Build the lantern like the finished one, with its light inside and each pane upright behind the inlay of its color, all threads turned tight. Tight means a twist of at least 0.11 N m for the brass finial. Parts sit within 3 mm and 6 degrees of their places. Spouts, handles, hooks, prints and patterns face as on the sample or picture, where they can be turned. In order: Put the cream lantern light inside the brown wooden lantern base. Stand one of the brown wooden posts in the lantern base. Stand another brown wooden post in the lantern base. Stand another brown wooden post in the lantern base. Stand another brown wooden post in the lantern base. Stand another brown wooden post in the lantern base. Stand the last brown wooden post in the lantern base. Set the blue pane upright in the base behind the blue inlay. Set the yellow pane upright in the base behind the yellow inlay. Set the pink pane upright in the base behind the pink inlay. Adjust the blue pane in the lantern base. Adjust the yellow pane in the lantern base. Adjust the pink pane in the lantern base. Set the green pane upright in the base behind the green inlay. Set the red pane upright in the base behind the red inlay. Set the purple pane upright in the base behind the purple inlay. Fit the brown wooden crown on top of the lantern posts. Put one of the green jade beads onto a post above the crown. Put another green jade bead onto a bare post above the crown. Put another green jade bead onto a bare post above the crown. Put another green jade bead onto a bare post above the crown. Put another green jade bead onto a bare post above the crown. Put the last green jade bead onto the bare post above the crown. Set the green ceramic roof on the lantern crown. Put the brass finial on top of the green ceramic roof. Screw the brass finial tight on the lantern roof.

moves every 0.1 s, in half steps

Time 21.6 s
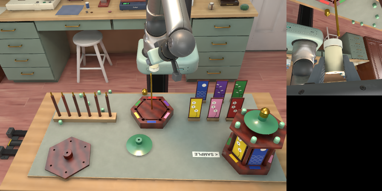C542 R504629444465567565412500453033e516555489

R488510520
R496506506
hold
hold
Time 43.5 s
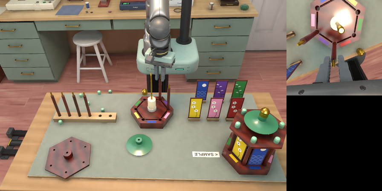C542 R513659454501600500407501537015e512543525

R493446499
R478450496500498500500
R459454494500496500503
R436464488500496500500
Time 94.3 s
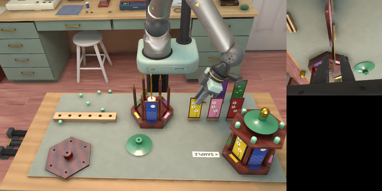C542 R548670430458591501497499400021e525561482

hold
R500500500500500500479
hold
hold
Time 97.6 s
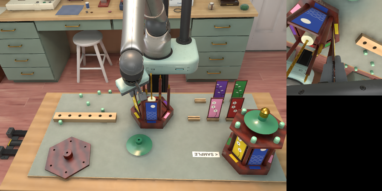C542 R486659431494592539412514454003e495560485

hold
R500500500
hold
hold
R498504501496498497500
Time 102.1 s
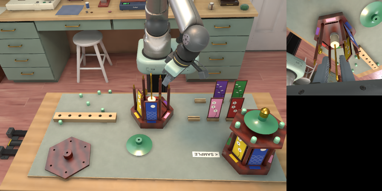C542 R521643428466591525441500419021e512554492

R600522499500462500500
R598524500500464500500
R597526502500464500500
R597528502500464500500
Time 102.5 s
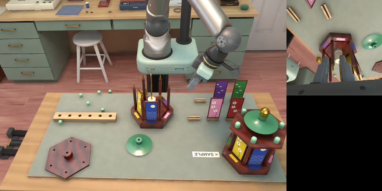C542 R543649428460591514467500406021e520556488

R596530503498464501500
R596534503499464498500
R587538503499468498500
R573542503500476500500e530528471
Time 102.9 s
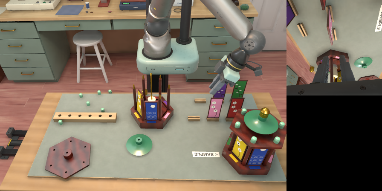C542 R563657429458591503491500400021e529561483

R553538503500486500500
R527528500500494500500
R512516501
R503506501499500498500
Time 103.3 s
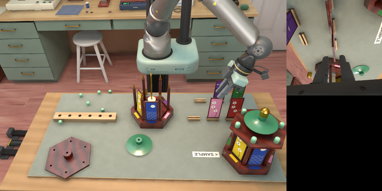C542 R569662429458591502496500400021e533565479

hold
hold
hold
R500508500
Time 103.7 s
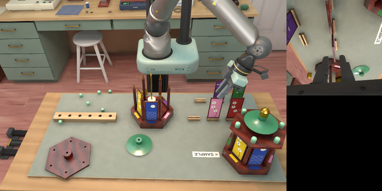C542 R569662429458591501496500400021e532565479

R500518500500498500500
R501530497
R500536500501498502500
R500528500
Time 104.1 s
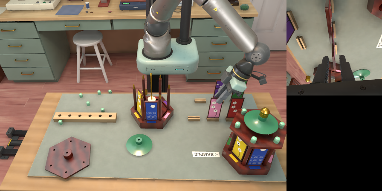C542 R568669429457590501497500400021e534567477

R500516500
R500506500
hold
R500500500500500500479
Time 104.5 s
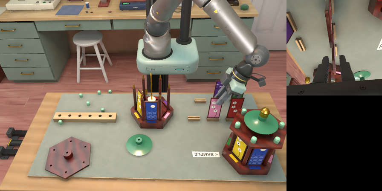C542 R568670429457590501497500400021e534568476

R500500500
hold
hold
hold
R500494500
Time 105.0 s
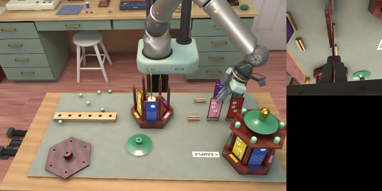C542 R568670429457590501497500400003e534568476

R500486500
R498474501500498500500
R496464500500494500500
R485460496502486499500
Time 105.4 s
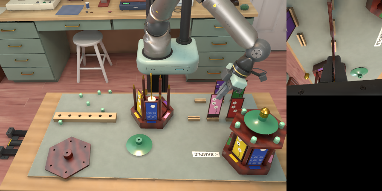C542 R568664429458591500501500400003e533566478

R474464493504478498500
R464472487504474498500
R460480482504470500500
R458484479504468500500
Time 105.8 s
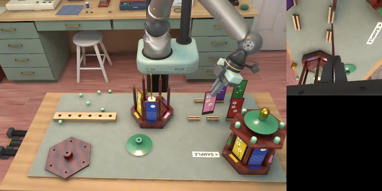C542 R560658426459591494522504403003e527561483

R455488478504468500500
R455490478504468500500
R456492480504468500500
R453492483504466500500
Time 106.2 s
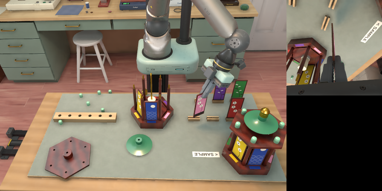C542 R550656421462591487546507411003e521558486

R451492487505466502500
R452494493505468502500
R452498497505468502500
R453500504505468502500
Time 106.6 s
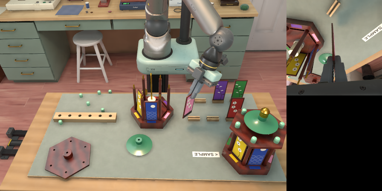C542 R539655420464592482566511426003e515554492

R453502508504468503500
R451506514504470503500
R447510520504472503500
R444514526503478501500
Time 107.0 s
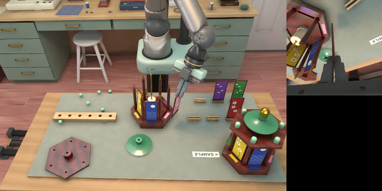C542 R528657423468592476581514443003e510550499

R446516530503484501500
R458514523
R472510516
R487504509500500500500
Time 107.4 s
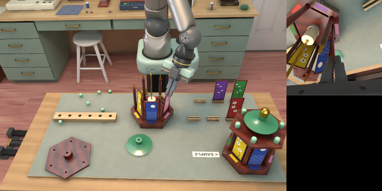C542 R519659428469592475584515448003e509548506

hold
hold
R500504496504500498500
R502510495505500497500
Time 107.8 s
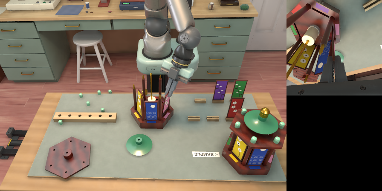C542 R519660428470592477584515448003e508548505

R502512495
R502508499502500499500
R497504504
R491504504
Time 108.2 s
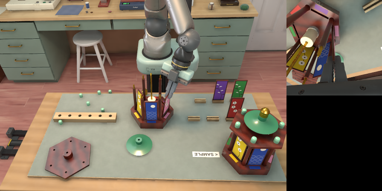C542 R519662428470593478584515448003e508549503

R488504499
R493502495
R499504503492500502500
R502504513483500502500
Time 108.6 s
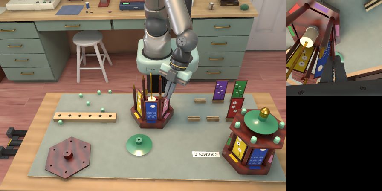C542 R518663428470592474584512448003e508549504

R499502516483500497500
R495502512487500493500
R491504509490500489500
R491508509494500487500
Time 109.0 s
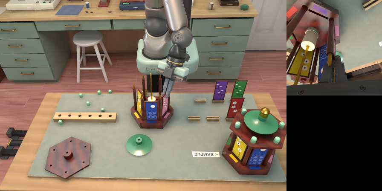C542 R517663431476591465585502447003e509546511

R494508505496500493500
R499508503
hold
hold
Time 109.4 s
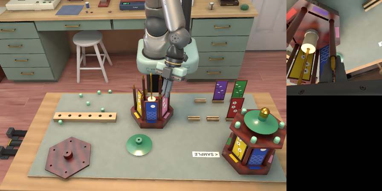C542 R517665431477591464585500447003e509546512

hold
R500502500500500500510
R500502500500500500507
hold
hold
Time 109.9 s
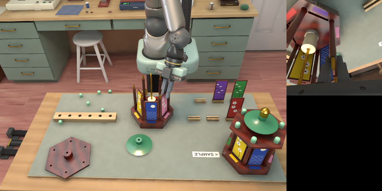C542 R517665431477591464585500447010e509546511

hold
hold
hold
R502496499
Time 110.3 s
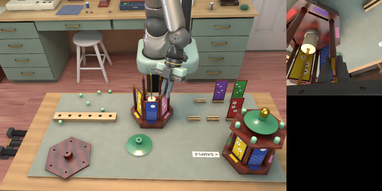C542 R517665431477591464585500447010e509546511

R504492498
R504488498
R502488499
R500492500
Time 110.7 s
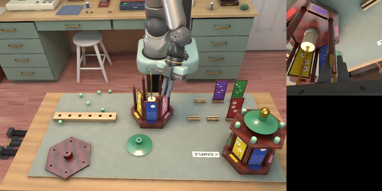C542 R517663431478591464585500447010e510546513

hold
hold
hold
R500496500
R500494500
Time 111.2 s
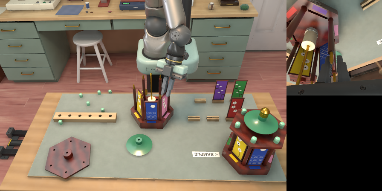C542 R517662431477591464585500447010e510546514

R500494500
R500494500
R500494500
R498494501
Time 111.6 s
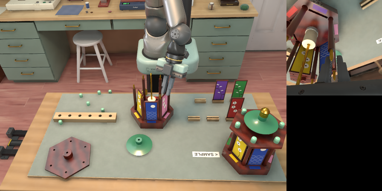C542 R517660431477591464585500447010e510545515

R499488498
R500480500
R500466500500504500500
R497454499500510500504
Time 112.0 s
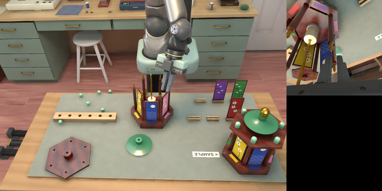C542 R517655431477591465583500445011e511545518

R495454498500520500500
R490460498500530500507
R487468496500534500500
R483474493500536500509
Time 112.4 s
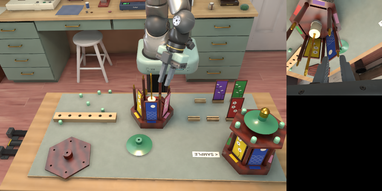C542 R514646430470591470569500428030e512544521

R479482488500538500500
R477486485500538500508
R476492483500538500500
R474496484500538500504
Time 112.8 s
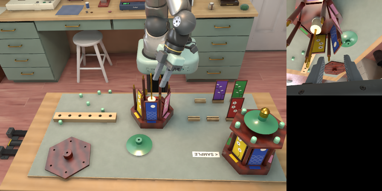C542 R509643427463591481545499411042e510545515

R474502484500538500500
R477508485500538500500e481514454
R482518487500536500500
R485524492500536500500
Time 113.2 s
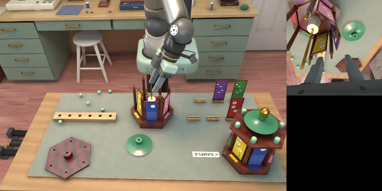C542 R505646424459591492518499402042e507548505

R492532497501534502500
R495540498501530502500
R497548499500522500500
R497552499499512498500
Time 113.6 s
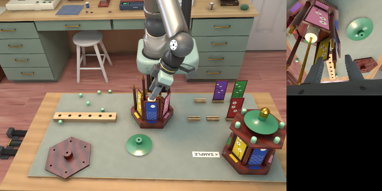C542 R503655424458591501497500400042e505552496

R500550500500504500500
R501544502
R501532502
R500518500
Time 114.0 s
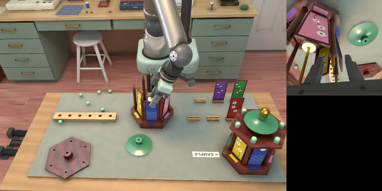C542 R503664424457590502496500400042e505555490

R500508500
hold
hold
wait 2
R500500500499500498460
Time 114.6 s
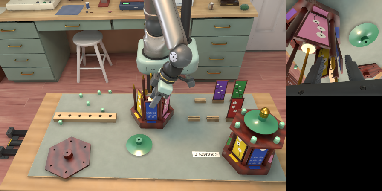C542 R503665424458591501496500400042e505555490

R500500500499500498460
R500500500500500500460
hold
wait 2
R499502503
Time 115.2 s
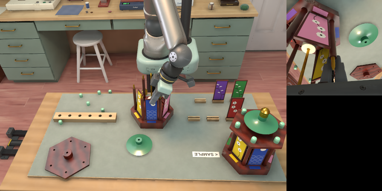C542 R503664424458591501496500400003e504555490

R499502503500500500510
R499502503500500500507
hold
hold
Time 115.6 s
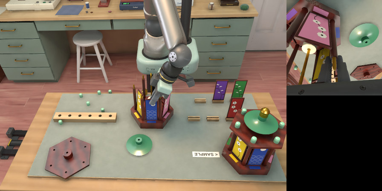C542 R503665424458591501496500400010e504555490

hold
hold
hold
R500494500
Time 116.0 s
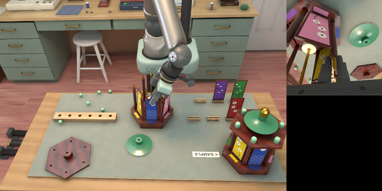C542 R503665424458591501496500400010e504555490

R500488500
R500484500
R500484500
R500484500
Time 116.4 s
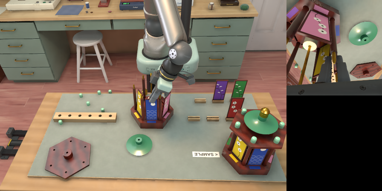C542 R503662424458591501497500400010e505554492

R499484498
R499482498
R500482500
R500488500
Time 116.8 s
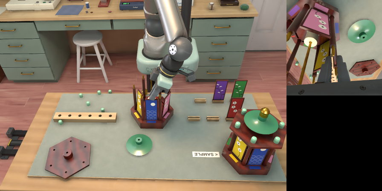C542 R503658424458591501497500400010e505553494

hold
hold
hold
hold
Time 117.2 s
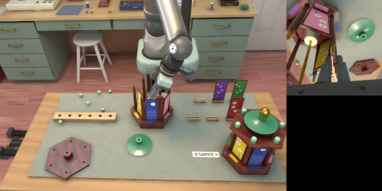C542 R503657424458591501496500400010e505553494

hold
hold
hold
R500492500500502500500
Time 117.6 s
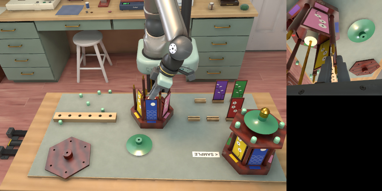C542 R503657424458591501496500400010e505553494

R500480500500506500505
R498466501500514500500
R494458501500524500503
R492456502500530500500
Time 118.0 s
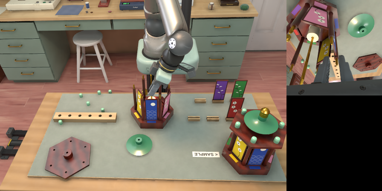C542 R503651424459591505486499401018e505552496

R489456501500534500509
R485456501500534500500
R481458503501534502508
R476462505501536502500
